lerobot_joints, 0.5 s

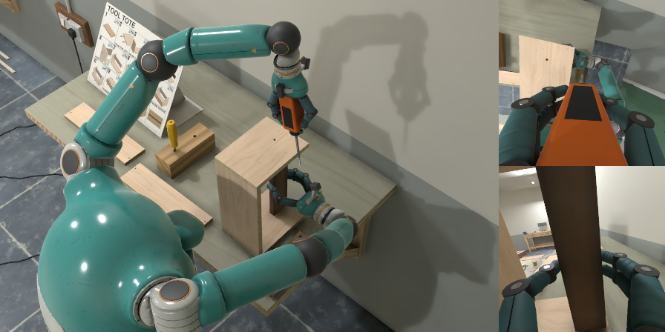R joints 90 23 -123 51 49 75 141, 496 94 151, -24 97 3, 97 24 -8, 53, tips 0 -37 146, 12 33 146, -12 35 146. L joints 146 32 -111 52 -33 96 -23, 469 0 492, 8 -9 -99, 39 -91 12, 35, tips 0 26 145, 12 -26 146, -12 -26 146. Torso joints 487. Base. Camera -169 -907 1605, 32 57 -76, 85 -52 -3
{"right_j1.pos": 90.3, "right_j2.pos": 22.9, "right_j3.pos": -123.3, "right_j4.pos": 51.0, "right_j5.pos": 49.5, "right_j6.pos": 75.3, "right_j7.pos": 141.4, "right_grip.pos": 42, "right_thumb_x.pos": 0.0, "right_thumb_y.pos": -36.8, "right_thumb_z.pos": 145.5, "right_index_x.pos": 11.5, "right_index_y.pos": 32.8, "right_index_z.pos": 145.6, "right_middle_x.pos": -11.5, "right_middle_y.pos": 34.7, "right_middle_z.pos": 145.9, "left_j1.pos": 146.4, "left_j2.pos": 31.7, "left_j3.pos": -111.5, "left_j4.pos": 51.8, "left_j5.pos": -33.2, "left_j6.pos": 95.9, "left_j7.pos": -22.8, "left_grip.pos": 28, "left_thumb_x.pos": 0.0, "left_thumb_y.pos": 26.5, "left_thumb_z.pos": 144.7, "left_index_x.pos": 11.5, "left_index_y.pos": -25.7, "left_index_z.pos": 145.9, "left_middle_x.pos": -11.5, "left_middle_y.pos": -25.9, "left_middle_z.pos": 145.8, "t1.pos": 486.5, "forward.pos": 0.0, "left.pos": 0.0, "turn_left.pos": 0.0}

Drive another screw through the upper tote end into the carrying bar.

{"right_j1.pos": 90.2, "right_j2.pos": 22.9, "right_j3.pos": -123.3, "right_j4.pos": 51.0, "right_j5.pos": 49.6, "right_j6.pos": 75.4, "right_j7.pos": 141.3, "right_grip.pos": 30, "right_thumb_x.pos": 0.0, "right_thumb_y.pos": 2.4, "right_thumb_z.pos": 133.1, "right_index_x.pos": 11.5, "right_index_y.pos": 0.9, "right_index_z.pos": 133.6, "right_middle_x.pos": -11.5, "right_middle_y.pos": 2.8, "right_middle_z.pos": 136.3, "left_j1.pos": 144.8, "left_j2.pos": 32.1, "left_j3.pos": -114.6, "left_j4.pos": 36.4, "left_j5.pos": -36.1, "left_j6.pos": 113.0, "left_j7.pos": -24.0, "left_grip.pos": 16, "left_thumb_x.pos": 0.0, "left_thumb_y.pos": -10.5, "left_thumb_z.pos": 126.9, "left_index_x.pos": 11.5, "left_index_y.pos": 2.6, "left_index_z.pos": 135.5, "left_middle_x.pos": -11.5, "left_middle_y.pos": 4.9, "left_middle_z.pos": 132.9, "t1.pos": 486.8, "forward.pos": -0.1, "left.pos": 0.1, "turn_left.pos": 0.0}
